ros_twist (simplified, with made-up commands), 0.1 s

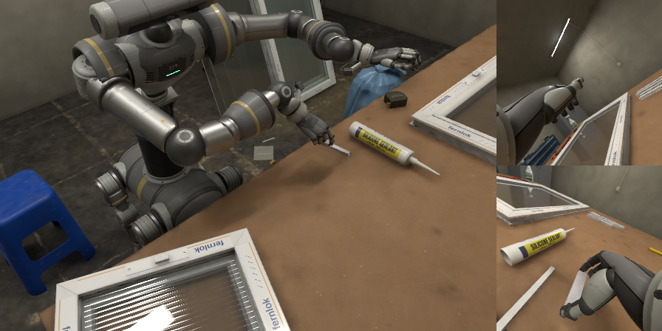R 590 264 888, -6 37 -93, 99 17 0, 42, tips 13 1 104, 13 73 105, 5 37 54, -8 34 48, -18 34 43. L 699 490 1047, 67 32 -67, -61 -28 -74, 0, tips 54 -80 67, 19 -67 88, 4 -71 93, -11 -66 89, -27 -58 77. Camera 1191 -485 1621, -60 46 -66, 65 76 -6

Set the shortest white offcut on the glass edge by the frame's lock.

right_twist: {linear: {x: 0.021, y: -0.172, z: 0.011}, angular: {x: 0.04, y: -0.55, z: 0.42}}
right_gripper: {position: 0.027}
right_thumb: {thumb_x: 0.000, thumb_y: 0.000, thumb_z: 0.000}
right_index: {index_x: 0.000, index_y: 0.000, index_z: 0.000}
right_middle: {middle_x: 0.000, middle_y: 0.000, middle_z: 0.000}
right_ring: {ring_x: 0.000, ring_y: 0.000, ring_z: 0.000}
right_little: {little_x: 0.000, little_y: 0.000, little_z: 0.000}
left_twist: {linear: {x: 0.002, y: -0.005, z: 0.000}, angular: {x: 0.00, y: 0.00, z: 0.00}}
left_gripper: {position: 0.000}
left_thumb: {thumb_x: 0.000, thumb_y: 0.000, thumb_z: 0.000}
left_index: {index_x: 0.000, index_y: 0.000, index_z: 0.000}
left_middle: {middle_x: 0.000, middle_y: 0.000, middle_z: 0.000}
left_ring: {ring_x: 0.000, ring_y: 0.000, ring_z: 0.000}
left_little: {little_x: 0.000, little_y: 0.000, little_z: 0.000}
